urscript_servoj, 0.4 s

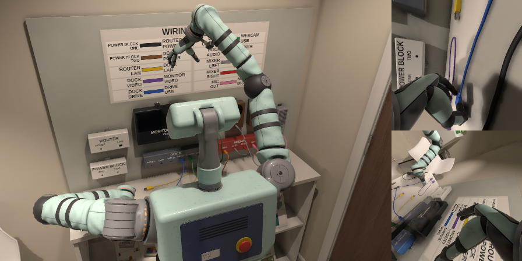R joints 141 43 -65 48 143 -120 0, 527 -82 620, 45 -30 -84, 27 94 -19, 81, tips 13 -10 103, 18 89 104, 3 90 105. L joints 63 61 -81 113 44 -98 93, 514 286 0, 12 55 -82, -99 15 -4, 10, tips 13 -24 90, 15 -55 91, 5 -36 62. Torso joints 207. Base. Camera -509 249 921, 82 -30 -48, -34 -94 1
servoj([2.4636, 0.7439, -1.1357, 0.8343, 2.4999, -2.0883, 0.0008]) # right
rq_move(0) # right
set_thumb([0.013, -0.010, 0.103]) # right
set_index([0.018, 0.089, 0.104]) # right
set_middle([0.003, 0.090, 0.105]) # right
servoj([1.0913, 1.0721, -1.4114, 1.9702, 0.7692, -1.7027, 1.6284]) # left
rq_move(224) # left
set_thumb([0.013, -0.024, 0.090]) # left
set_index([0.015, -0.055, 0.091]) # left
set_middle([0.005, -0.036, 0.062]) # left
set_torso([0.207])
set_base([0.000, 0.000, 0.0000])

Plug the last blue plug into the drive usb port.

servoj([2.4653, 0.7421, -1.1359, 0.8310, 2.5002, -2.0896, 0.0006]) # right
servoj([1.0897, 1.0705, -1.4135, 1.9669, 0.7660, -1.6989, 1.6279]) # left
rq_move(248) # left
set_thumb([0.014, -0.027, 0.090]) # left
set_index([0.016, -0.048, 0.091]) # left
set_base([0.000, 0.000, -0.0001])
